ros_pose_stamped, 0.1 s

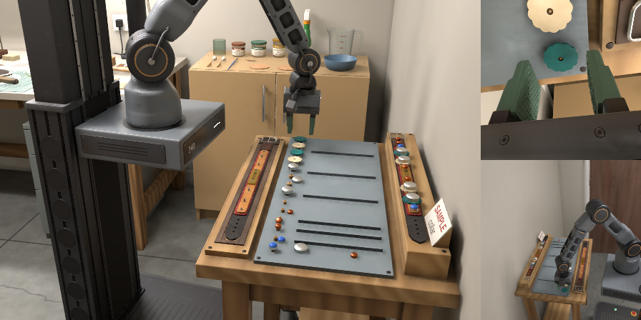R 395 205 41, 0 0 -100, -99 -13 0, 48. Base. Camera 654 -1089 528, -29 87 -41, 95 32 -1
pose: {position: {x: 0.3951, y: 0.2047, z: 0.0411}, orientation: {x: -0.751, y: 0.661, z: 0.000, w: 0.000}}
gripper: {position: 0.0475}
base: {forward: 0.0000, left: 0.0000, turn_left: 0.000}

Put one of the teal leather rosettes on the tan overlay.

pose: {position: {x: 0.3951, y: 0.2047, z: 0.0340}, orientation: {x: -0.751, y: 0.661, z: 0.001, w: 0.001}}
base: {forward: 0.0001, left: 0.0000, turn_left: 0.000}
